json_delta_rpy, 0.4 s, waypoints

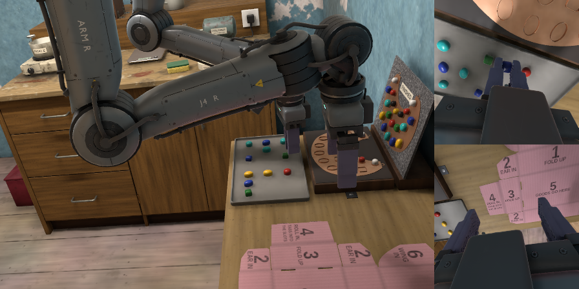R 358 -173 201, 0 0 -100, 0 -100 0, 94. L 294 153 53, 0 0 -100, 17 -98 0, 15. Base. Camera 247 -813 609, -13 87 -48, 99 7 -13

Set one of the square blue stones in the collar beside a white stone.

{"right": {"position": {"x": 0.2, "y": -0.2, "z": 0.3}}, "left": {"position": {"x": 110.6, "y": 57.5, "z": 18.7}, "rotation": {"roll": -0.2, "pitch": 0.0, "yaw": -6.8}, "grip": 0.00}}
